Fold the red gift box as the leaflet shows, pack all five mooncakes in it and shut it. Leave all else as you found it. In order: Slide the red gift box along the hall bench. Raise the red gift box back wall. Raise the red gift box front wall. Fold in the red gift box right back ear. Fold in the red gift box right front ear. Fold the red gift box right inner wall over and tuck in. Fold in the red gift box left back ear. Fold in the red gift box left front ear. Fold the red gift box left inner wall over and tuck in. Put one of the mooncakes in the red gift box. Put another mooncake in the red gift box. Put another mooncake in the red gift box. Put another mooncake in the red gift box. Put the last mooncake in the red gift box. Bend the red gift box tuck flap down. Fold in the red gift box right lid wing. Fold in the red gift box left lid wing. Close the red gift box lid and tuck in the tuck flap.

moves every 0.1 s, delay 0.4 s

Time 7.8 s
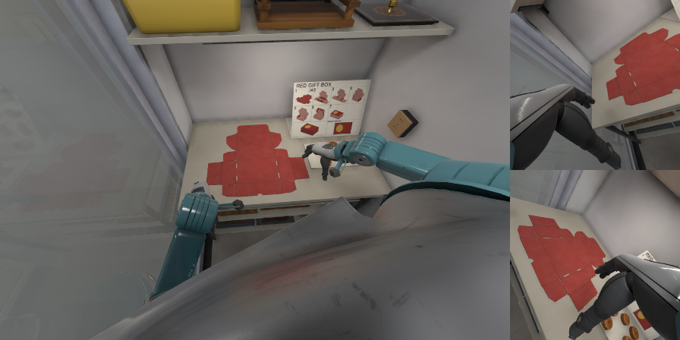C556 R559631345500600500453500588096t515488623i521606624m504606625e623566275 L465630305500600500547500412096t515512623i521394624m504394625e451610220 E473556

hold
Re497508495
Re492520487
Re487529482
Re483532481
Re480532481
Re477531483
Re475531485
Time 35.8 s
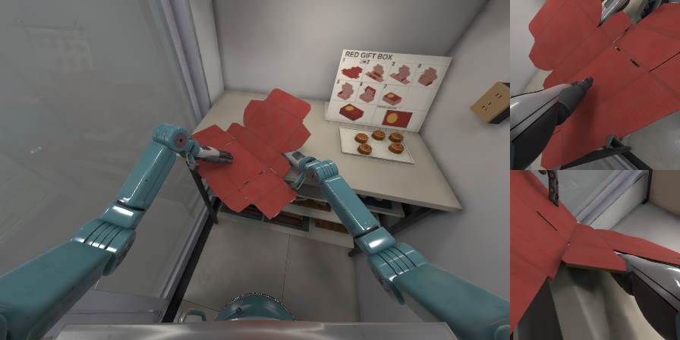C550 R534633371489591540459459581029t555604575i527642599m505653602e578602266 L461624350490599488439484422031t555396575i527357597m503344599e423593276 E500550

R482496489499491501500t503500498
R482499488500494500500i500502498
R483504488500496500500t503501497i499500500
R484508488500497500500t502500498i500500499
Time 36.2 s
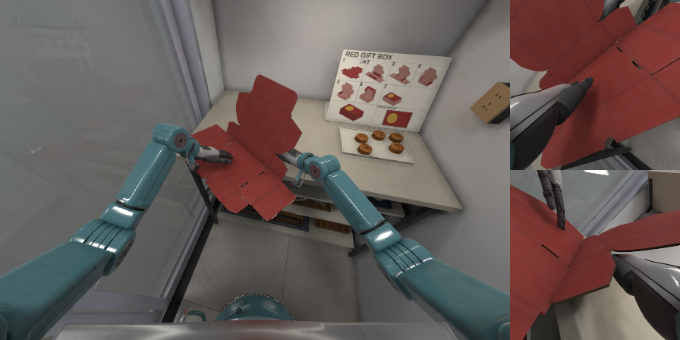C550 R526628366479591535451459577028t553604576i527642599m505653602e582599268 L461624350490599489439485422030t555396575i527357597m504346601e423593276 E500550

R486509490t505499498i500501498
R489509492500498499500t509497499
R493508494t510496499
Rt510496500
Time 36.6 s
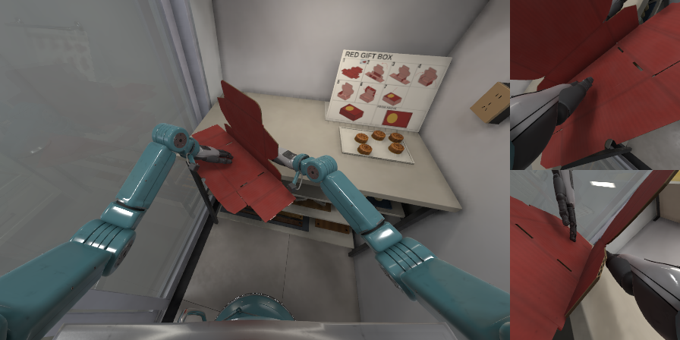C550 R519627362475591532444459573027t550606575i527642599m505653602e582600268 L461624350490599489439485422029t555396575i527357597m504346602e423593276 E500550

R498504498t508496500
Rt507497501
Rt507497501 Lm500509509
Rt507497501
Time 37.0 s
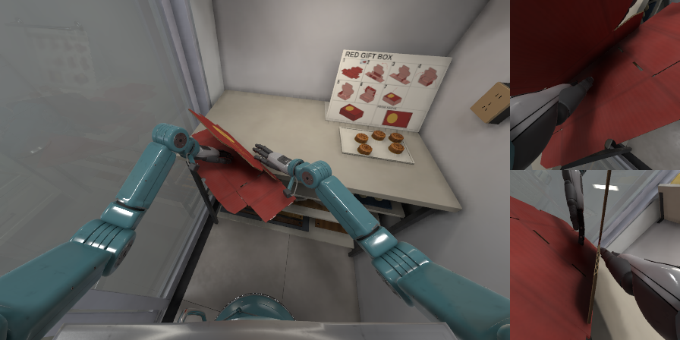C550 R515630358474591532443459571027t551606573i527643597m505653602e580601266 L461624350490599489439485422029t555396575i527357597m504346601e423593276 E500550

Rt507497501
hold
R502500502t507497501 Lm500509510
R509494508t506497501
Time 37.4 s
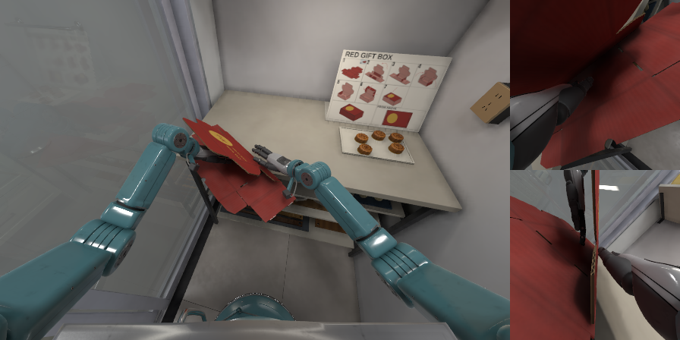C550 R515630358474591532443459571029t554605573i527643597m505653602e580601266 L461624350490599489439485422029t555396575i527357597m504346601e423593276 E500550

R515491513499500499500t506497501
R517492513498502498500t505497501
R515496510497502497500t505497501
R514498509496502497500 Lm501509509
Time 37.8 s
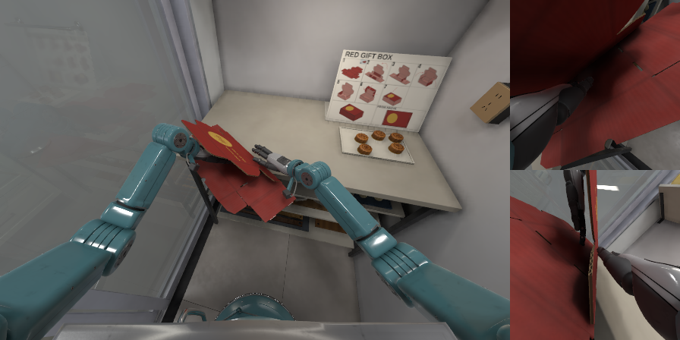C550 R515630358474591532443459571029t556604574i527643597m505653602e581601266 L461624350490599489439485422029t555396575i527357597m504346601e423593276 E500550

R513500509496503497500t500500501
R511501508496503497500t498501500
R515499496495503496500t497502500
R526492476493505495500t499501499
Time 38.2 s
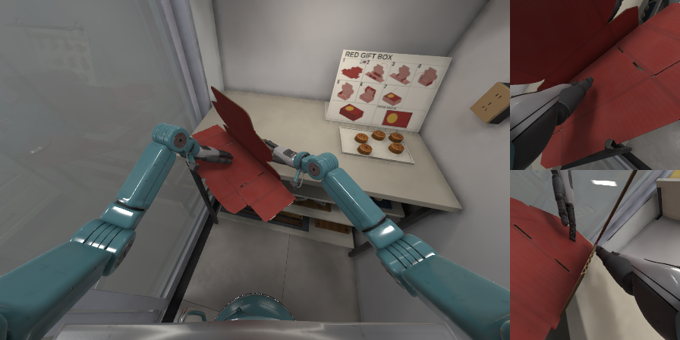C550 R522626363477593530444462573032t561601575i527643597m505653602e583598270 L461624350490599489439485422029t555396575i527357597m504346602e423593276 E500550

R535486460492506495500
R538485453492506495500t499501499 Lm500509509
R537486452492505495500t497502499
R535487451491505495500t496502500
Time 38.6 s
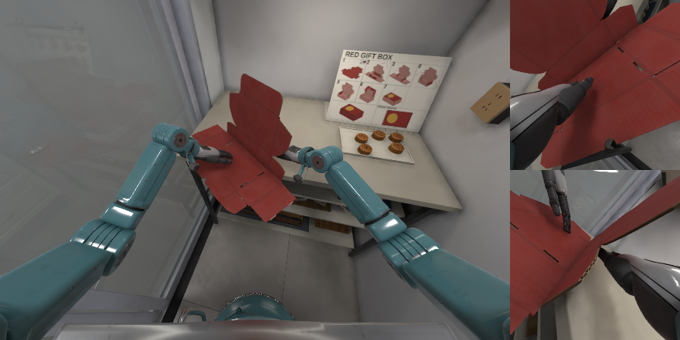C550 R528626364482595524445470578031t560602575i527643597m505653602e585596272 L461624350490599489439485422029t555396575i527357597m505346602e423593276 E500550

R526488451492505496500 L500503492
R508491452495505497500t500500501 L503491481
R487494454498504498500 L507479484496503502500e503498504
R467496456501503500500 L510470507500509499500e509488517
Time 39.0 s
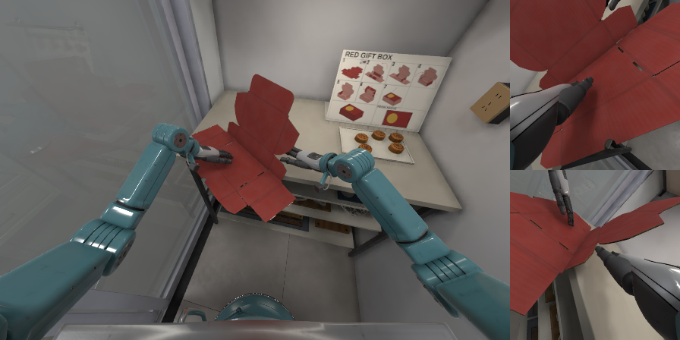C550 R543620345491598515451482585030t558603574i527643597m505653602e599596260 L461624350490599489439485422029t555396575i527357597m505346602e423593276 E500550

R454499461503503501500 L513467529504513495500m500496496
R447502468503503502500t499501500 L514468537506515494500m500493493
R443504475503503502500 L516472536506511493500m500493493
R440507484504503502500 L522481535506503493500m500496495e511476522
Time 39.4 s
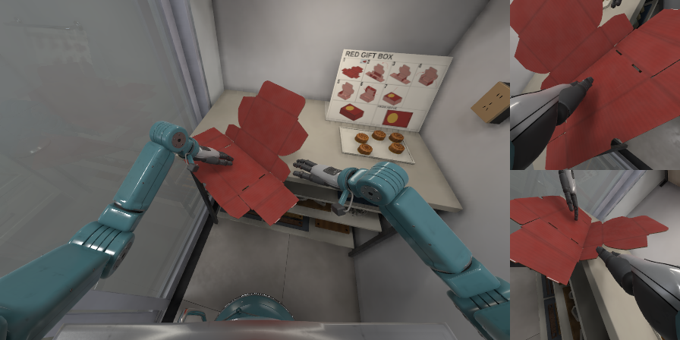C550 R548615324496600509456490589030t557603575i527643597m505653602e607595249 L463619345489598486438482424026t555396575i527357597m504354609e422594275 E500550

R438508490504502501500t501500500 L520491528505498495500e508483514
R437509492504502501500t500500499 L511497515
R437509492504503502500t500500499
R437509491504503502500t497501500 L500500500501499499500
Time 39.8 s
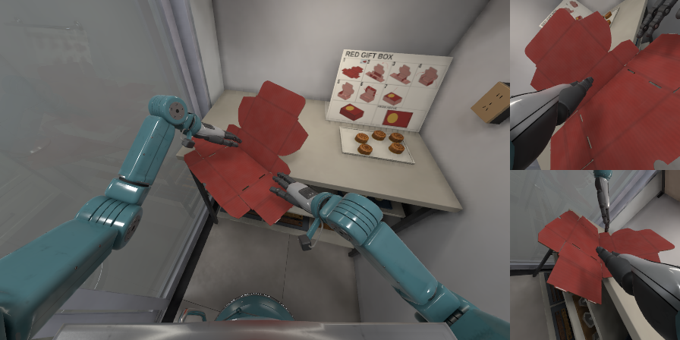C550 R526616310494599514461485591030t556604575i527643597m505653602e592605245 L469606359495600495424493436028t555396575i527357597m505349604e428584287 E500550

R449507493503502502500t494502501
R473503497502501501500t498501501
hold
R501501500
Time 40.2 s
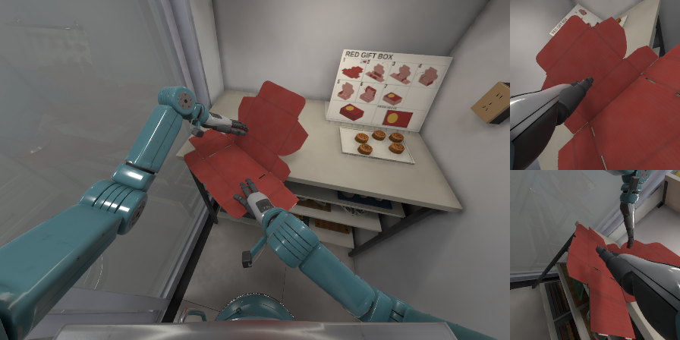C550 R500619306493598520465479591030t557603574i527643597m505653602e569611243 L474603367499600499425499434029t555396575i527357597m505347602e430579291 E500550

Rt502499500
Rt501500500
hold
R501501500
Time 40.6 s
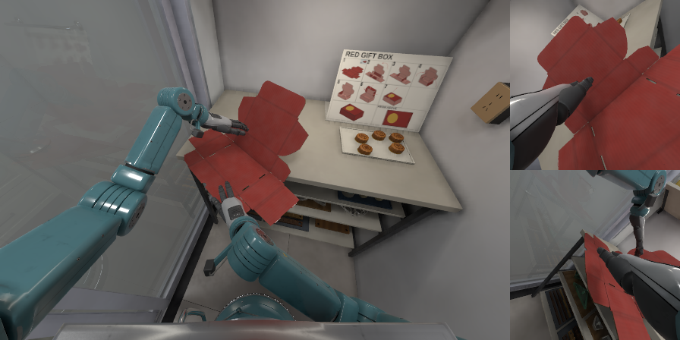C550 R486621304492597523468476591029t555604575i527643597m505653602e557612242 L474603367500600500425500434029t555396575i527357597m505347602e430579291 E500550

hold
hold
hold
Lt503501500
Lt522518507i498503503m500502502
